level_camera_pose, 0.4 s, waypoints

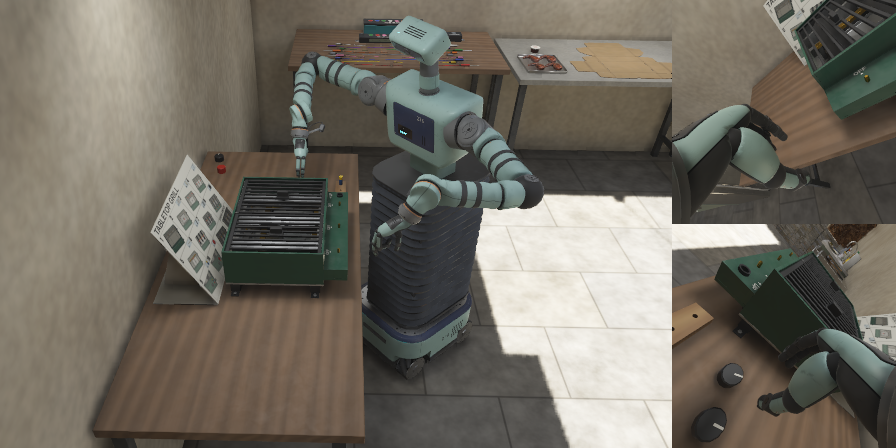R -113 1055 1762, 0 100 0, -8 0 -100, 49, tips 13 9 105, 17 70 106, 4 70 105. L 145 965 1191, 0 100 0, 94 0 34, 31, tips 13 -9 105, 12 -69 106, 5 -36 62. Base. Camera 1176, 1 59 81, 100 -1 0
R472764690500600500492500400049t500500500i500500500m500500500 L536741548500600500594500534031t500500500i500500500m500500500 B500500500

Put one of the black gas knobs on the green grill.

R475782703499600500528500404049t500499500m500501500
